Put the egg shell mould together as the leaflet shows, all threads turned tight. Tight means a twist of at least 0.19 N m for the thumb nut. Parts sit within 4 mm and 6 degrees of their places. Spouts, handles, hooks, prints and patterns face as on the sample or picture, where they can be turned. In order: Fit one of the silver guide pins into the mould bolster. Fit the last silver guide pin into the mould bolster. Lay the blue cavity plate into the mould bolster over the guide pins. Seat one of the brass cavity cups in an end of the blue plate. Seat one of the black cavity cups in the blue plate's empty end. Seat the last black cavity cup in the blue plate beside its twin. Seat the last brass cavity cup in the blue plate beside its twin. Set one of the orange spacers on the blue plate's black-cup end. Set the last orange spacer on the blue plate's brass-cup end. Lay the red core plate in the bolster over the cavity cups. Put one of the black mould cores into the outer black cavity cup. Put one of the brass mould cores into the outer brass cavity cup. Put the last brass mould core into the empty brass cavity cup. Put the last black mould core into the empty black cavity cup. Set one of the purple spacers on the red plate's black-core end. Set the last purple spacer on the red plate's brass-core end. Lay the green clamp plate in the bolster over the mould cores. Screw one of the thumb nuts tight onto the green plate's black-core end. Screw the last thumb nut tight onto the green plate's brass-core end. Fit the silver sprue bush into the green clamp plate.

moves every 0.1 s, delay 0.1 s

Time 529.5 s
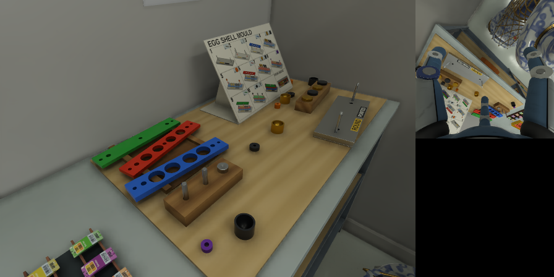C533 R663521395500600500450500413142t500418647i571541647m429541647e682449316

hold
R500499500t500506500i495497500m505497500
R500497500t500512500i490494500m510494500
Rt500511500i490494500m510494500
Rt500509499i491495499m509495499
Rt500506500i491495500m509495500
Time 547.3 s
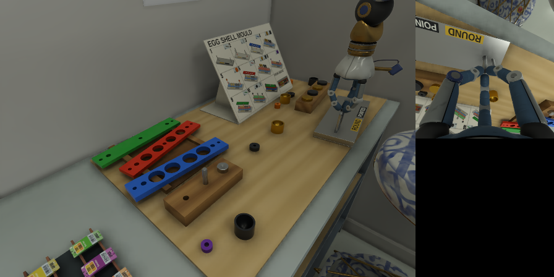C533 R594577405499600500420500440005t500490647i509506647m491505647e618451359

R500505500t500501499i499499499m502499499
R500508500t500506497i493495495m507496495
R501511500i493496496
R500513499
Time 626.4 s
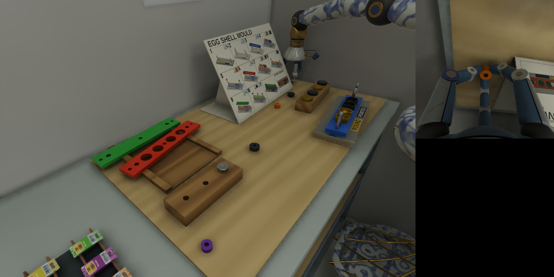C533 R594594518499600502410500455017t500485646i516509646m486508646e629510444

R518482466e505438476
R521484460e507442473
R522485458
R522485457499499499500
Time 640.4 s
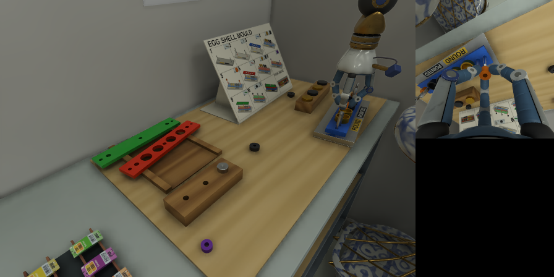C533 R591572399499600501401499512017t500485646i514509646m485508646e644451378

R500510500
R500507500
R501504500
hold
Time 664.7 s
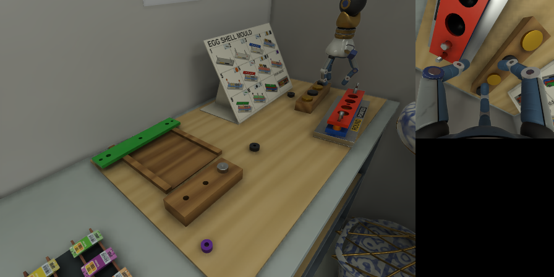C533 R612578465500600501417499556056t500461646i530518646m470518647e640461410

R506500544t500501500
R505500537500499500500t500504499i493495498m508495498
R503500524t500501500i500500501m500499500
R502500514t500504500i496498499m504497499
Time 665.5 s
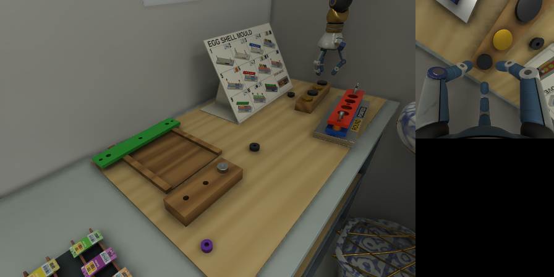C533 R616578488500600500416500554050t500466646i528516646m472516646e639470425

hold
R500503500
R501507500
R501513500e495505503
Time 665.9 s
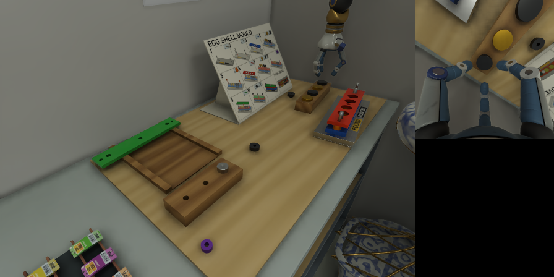C533 R616579488500600500416500554052t500466647i529517646m470517647e639470425

R500517500e494507504
R500516500e496507505
R501514500e497506505
R500510499
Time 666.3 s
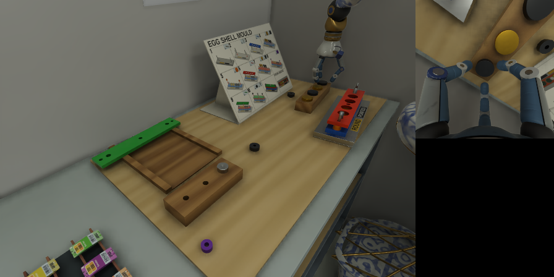C533 R616585488500600500416500554052t500466647i529517646m470517647e637473427

R499507500
R500504500
hold
R500500500500499500500
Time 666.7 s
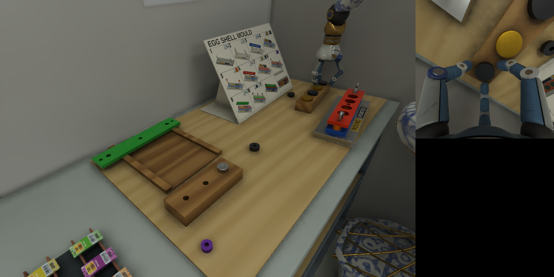C533 R616588488500600500416500554052t500466647i529517646m471517647e636474428

hold
Rm499501500
Ri501500500
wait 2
Rt500505500i496497500m504498500
hold
Rt500505500
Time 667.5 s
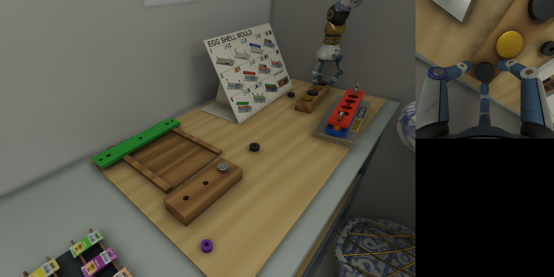C533 R616588488500600500415500553051t500467647i529517646m471517646e636474428

Rt500505500i496498500m504498500
Rt500505500i496498500m504498500
Rt500505500i496498500m504498500
Rt500500499i496498500m504498500
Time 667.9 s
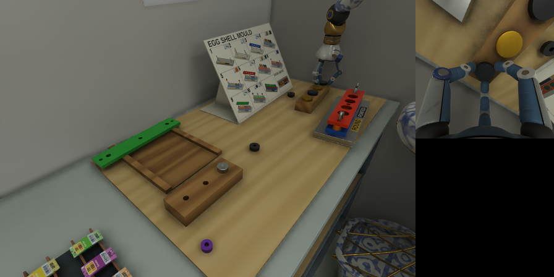C533 R616588488500600500415500553039t500473647i524514646m476514646e636474428

Rt500499500i501500500m504498500
R500501500t500503499i498499499m502499499
Rt500508498i492496497m507496497
Rt500511496i487493495m511494495
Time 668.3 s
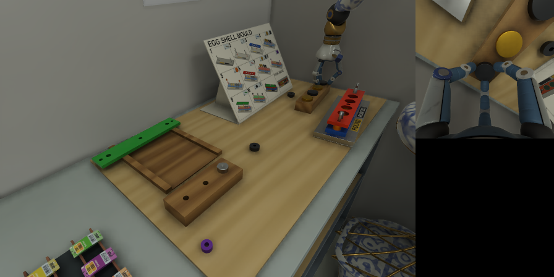C533 R616588488500600501415500553036t500474647i524513647m478513647e636474428

hold
R500498500t500508497i490494496m509495496
R500493500
R500485500m510494496
R500476500t500509497i488493495m511494495
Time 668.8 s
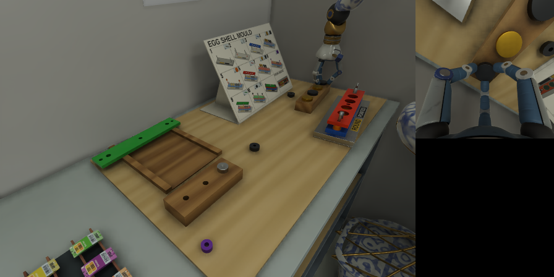C533 R616586488500600500415500553034t500476646i522513646m479513646e637473427

R501471494t500508497i490494496m510495496
R503472482500499500500t500509497i488493495m511494495
R505477469500498500500t500510496i487492494m513493494
R507483458500498500500t500511496i486491494
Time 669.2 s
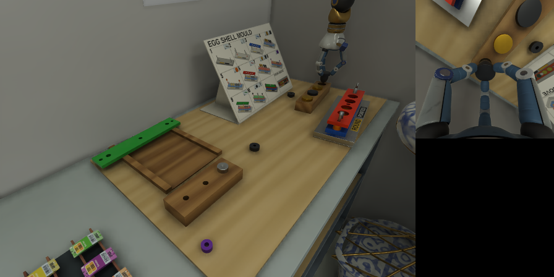C533 R617575483500600501415499552034t500476646i522513646m479513646e641464418

R508487453500498500500
R508488451499498500500i486492494
R508490451499497499500
R507492451499497499500
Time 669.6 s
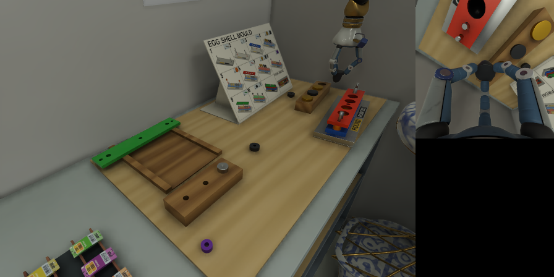C533 R620569462499600501413499549033t500476646i522513646m479513646e649454403

R507495455499498500500
R506501463499498500500
R504506474
R502508487
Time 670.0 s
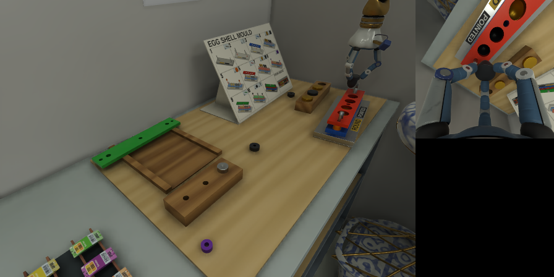C533 R622569444499600501411499546033t500476646i522513646m479513646e656450394

R501506495
R500503499
R500500500
hold
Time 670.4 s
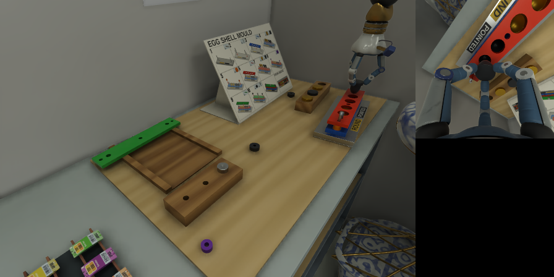C533 R622571441500600501411499546033t500476646i522513646m479513646e655451395

hold
hold
Rm514494495
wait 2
R500502500500499500500
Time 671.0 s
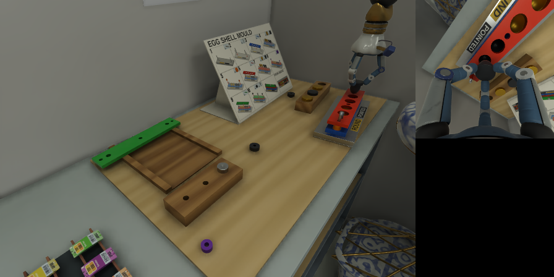C533 R622571441500600500411499546033t500476646i522513646m479513646e655451395

R501506500
R501512500
R500517500
R500517500
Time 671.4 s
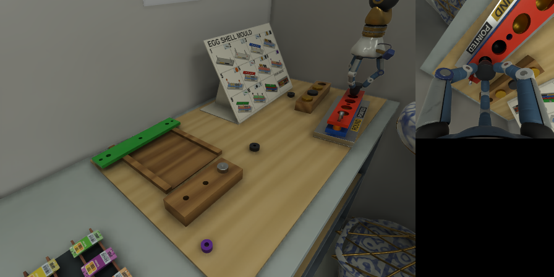C533 R623575441500600500411499545033t500476646i522513646m479513646e653452396

R501515499
R501511499
R500507500
hold
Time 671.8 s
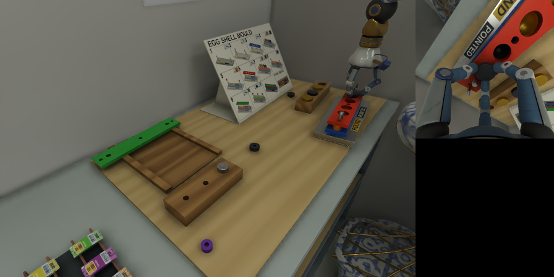C533 R623582441500600500411500545033t500476646i522513646m479513646e648454401

hold
hold
R500500500t500505498i492496497m507497497
Rt500499500i499500500m501500500
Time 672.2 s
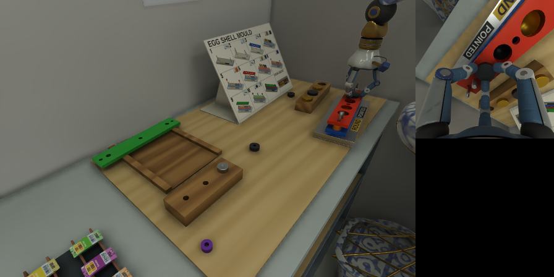C533 R623583441500600500411499545033t500476646i522513646m479513646e648454401

Ri501500500m499500500
Rt500499500i501501500m499501500
Rt500498500i502501500m498501500
Rt500497500i502501500m498502500
Rt500497500i503502500m497502500
Ri502501500m498501500
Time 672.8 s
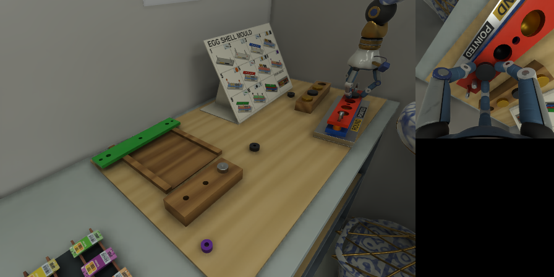C533 R623583441500600500411499545040t500472647i525515647m476515647e648454401

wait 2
R500497500
R500493500
R500487500t500499500i499499500m499500500
R500479500
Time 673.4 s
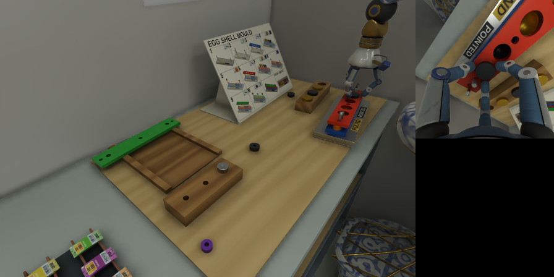C533 R623581441500600501411499545043t500471647i527516647m475516647e649454400

R496479509500503500500
R489487523500507500500
R482497535499510500500
R479503541500510500500
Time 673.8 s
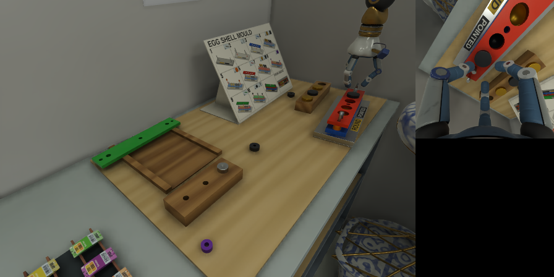C533 R620573446499600501413499550044t500470647i526515647m474516647e651453398

R479506542501511500500i501500500
R479508541501511500500
R481508537500510501500e477520521
R485506531501508501500
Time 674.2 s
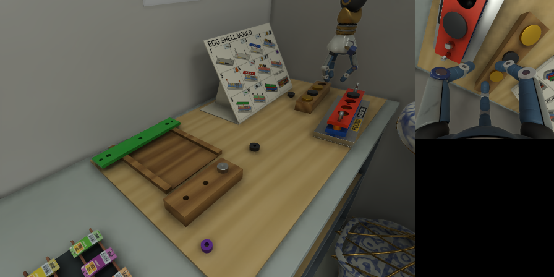C533 R611576464500600500423500564044t500470647i526515647m474516647e640460410

R489504522501506500500
R493502514
R496501508501502501500
R499500503501501501500
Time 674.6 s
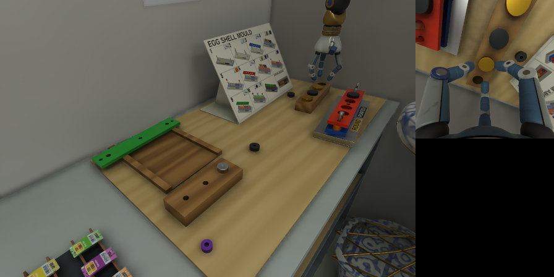C533 R606578475500600500429500570044t500470647i527515647m474516647e634467416

R500500500
hold
hold
hold
R500505500t500495500i503502500m496502500
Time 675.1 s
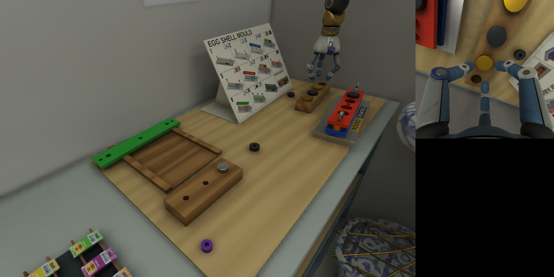C533 R606578476499600501430499571044t500470647i527515647m474516647e634467416

R500511500
R500517500m497501500
R501521500t500499500
R500518500
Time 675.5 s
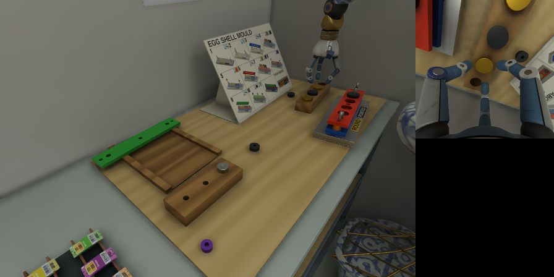C533 R606584476500600500430499571052t500465647i529517647m471517647e632470419

R500512500
R500505500
hold
hold
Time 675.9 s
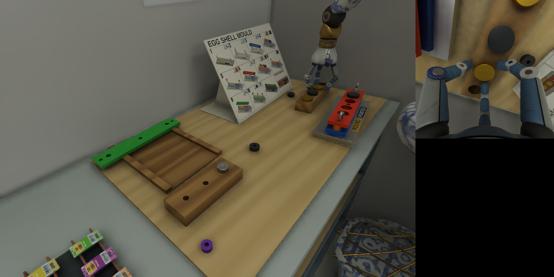C533 R606588476499600501430499571052t500465647i530517647m471517647e631471420

hold
Rm499500500
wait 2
Rt500505500i496498500m504498500
hold
Rt500505500i495498500m504498500
Rt500505500i496497500m504497500
Rt500505500i496497500m504497500
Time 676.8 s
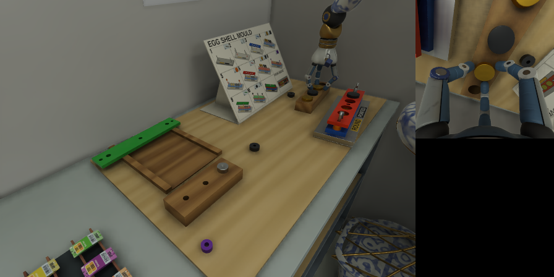C533 R606588476499600501430499571043t500471647i525515647m474515647e631471420

Rt500505500i496497500m504498500
Rt500501500i495498500m505498500
Rt500501499i498499499m502499499
R500501500t500505498i493496497m506496497
Rt500510497i488493495m511494495
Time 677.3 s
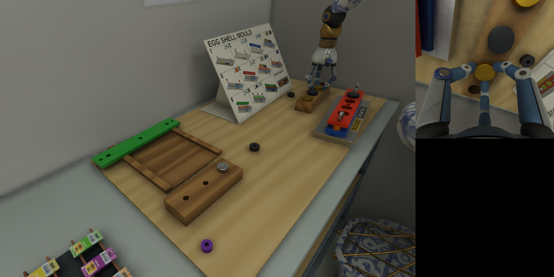C533 R606588476499600501430499571035t500475646i522512646m478512646e631471420

Rt500512496i486492494m514492494
hold
R500497500
R500492500
R500484500
R500474500
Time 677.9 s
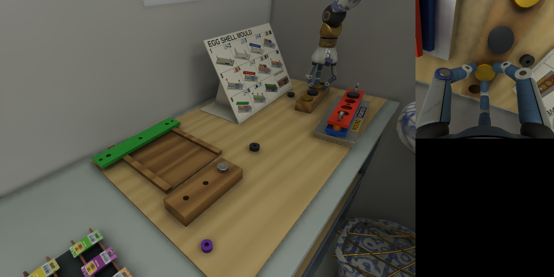C533 R606586476499600500430499571033t500476646i522512646m478512646e632470419

R499471491
R496475477500501500500
R493483463500502500500
R492490454500502500500
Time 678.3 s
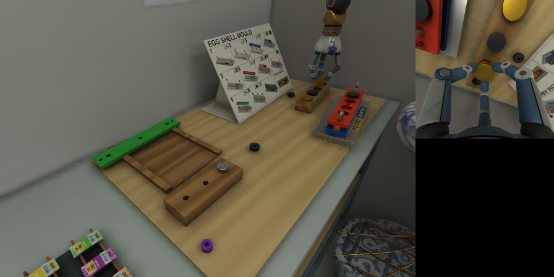C533 R605576471499600501430499571033t500476646i522512646m478512646e635464413

R491494448499502500500
R491495447499503499500
R491496448
R490496447500502500500
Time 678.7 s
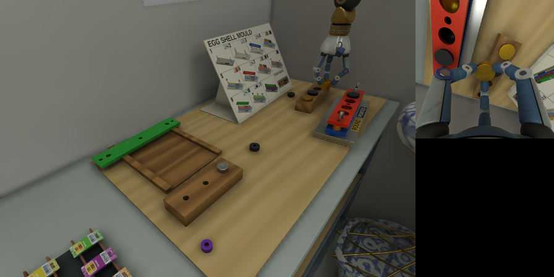C533 R601573449499600501433499574033t500476646i522512646m478512646e639457400

R491495448500503500500
R493495448499503500500
R497496453
R503497460499501500500
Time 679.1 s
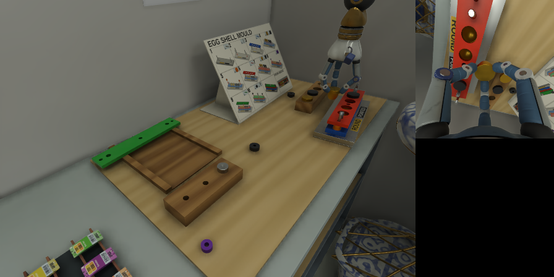C533 R597571425499600501436498577033t500476646i522512646m478512646e644453389

R507498471499501500500
R508500484499501500500
R506501494
R503501498
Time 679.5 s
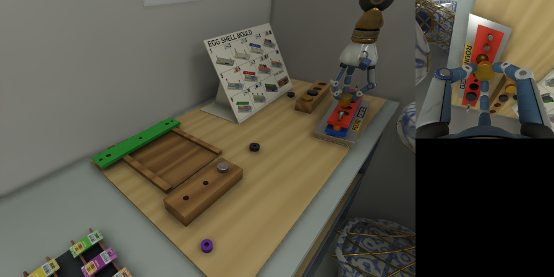C533 R599571412499600501437499578033t500476646i522512646m478512646e650451385

hold
hold
hold
hold
hold
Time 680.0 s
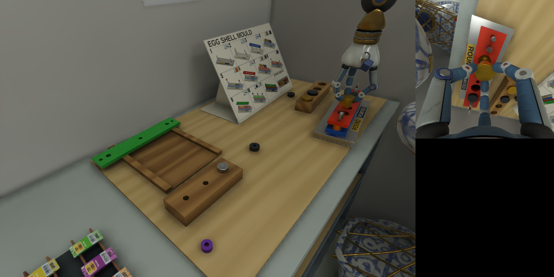C533 R599572412499600500437499578033t500476646i522512646m478512646e650451384

hold
R500502500
R501506499
R501512499
R500516500
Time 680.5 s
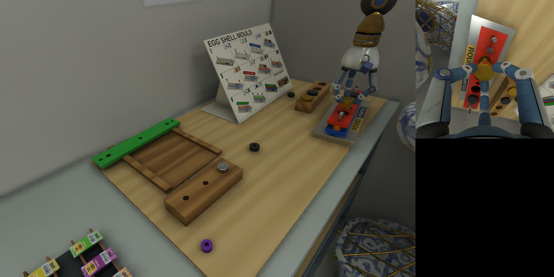C533 R599574411499600500437499578033t500476646i522512646m478512646e649451385

R500517500
R501516500
R501511500
R500506500i487491494
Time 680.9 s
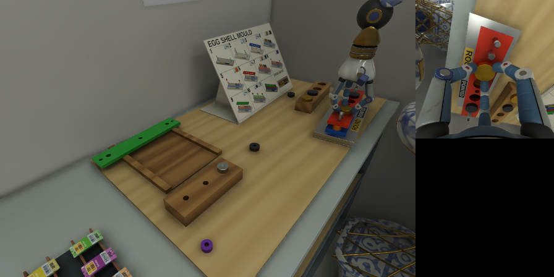C533 R600582411499600500437499578033t500476646i522512646m478512646e641454387

R500502500
hold
hold
R500500500t500505498i493496497m506496498
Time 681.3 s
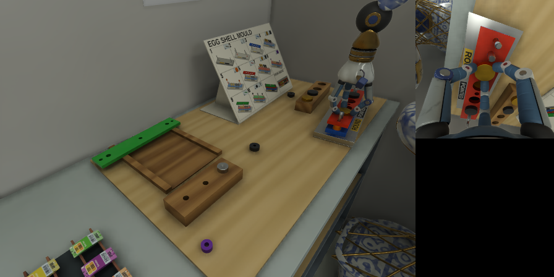C533 R600583411499600500437499578033t500476646i522512646m479512646e641454387

Rt500501500i499500500m500500501
Rt500499500i501500500m499500500
Rt500498500i501501500m499501500
Ri502501499m498501499
Rt500497500i502501500
Rt500497500i503501500m497502500
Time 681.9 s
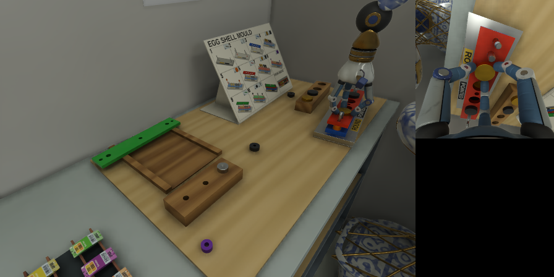C533 R599583411499600500437499578038t500473647i524513646m476513646e641454387

Ri502501500m498501500
hold
hold
R500497500
R500493500i500501500
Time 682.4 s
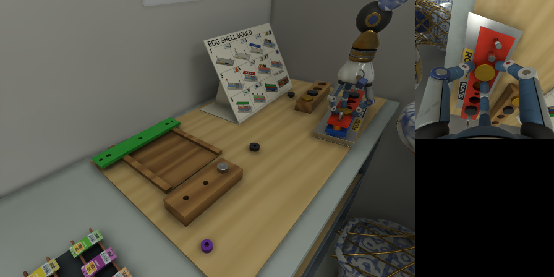C533 R599583411499600500437499578043t500470647i526514646m474515646e641454387

R500486501
R499477502
R496478511500499500500
R491488527500496500500
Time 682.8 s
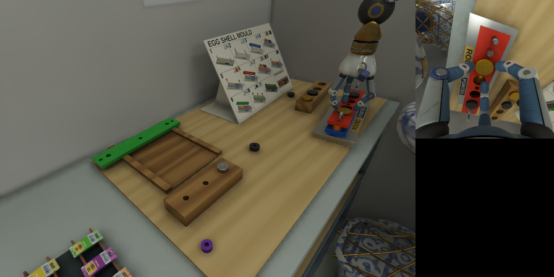C533 R599576412499600500437499578044t500470647i526515646m474515646e646452385

R486498540500494500500
R484504546500493500500
R484506547500493500500
R484507546501494500500
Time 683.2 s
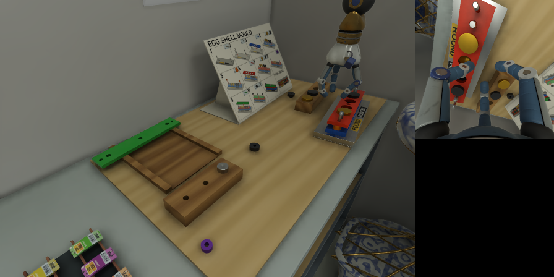C533 R594574428499600500431499572044t500470647i526515646m474515646e641455392

R485507542501495500500e477516520
R488506535501495500500e482515517
R491505526501496501500m500501500e488511514
R494503517501498501500e493507509
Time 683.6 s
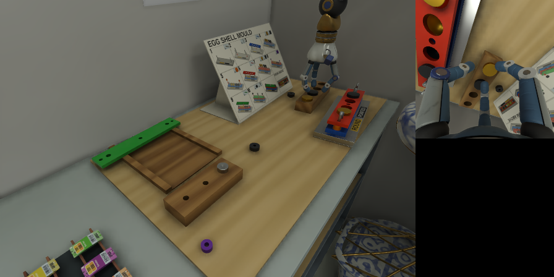C533 R588577446500600500425500566044t500470647i526515646m474515646e631462401

R497501509501499500500
R499500503500499500500
hold
hold
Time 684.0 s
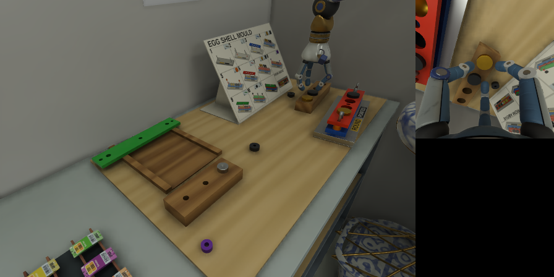C533 R586578451500600500423500564044t500470647i526515646m474515646e629464404

hold
hold
R500503500t500495500i504502500m496502500
R500507500
R501512500
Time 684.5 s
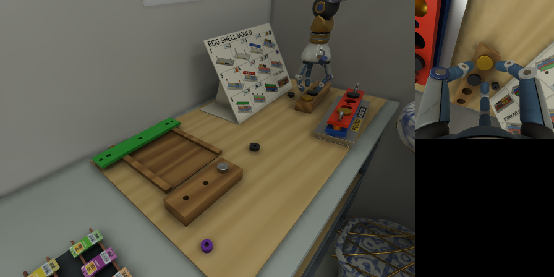C533 R586579451500600500423500564050t500467647i529517646m472517646e628465404

R501517500t500499500
R500517499
R500514500
R500510500
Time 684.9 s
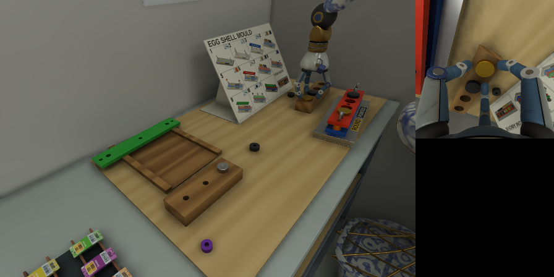C533 R587586451500600500423500564053t500465647i530517646m470517646e625468407

R500507500
hold
hold
hold
hold
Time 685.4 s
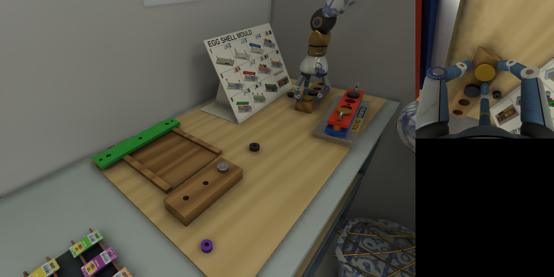C533 R587588451500600500423499564053t500465647i530517647m471517647e625468407

Ri500500501m500500501
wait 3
Rt500503500i497498500m503498500
Rt500505500i495497500m505497500
Rt500505500
Rt500505500i495497500m505497500
Rt500505500i495497500m505497500
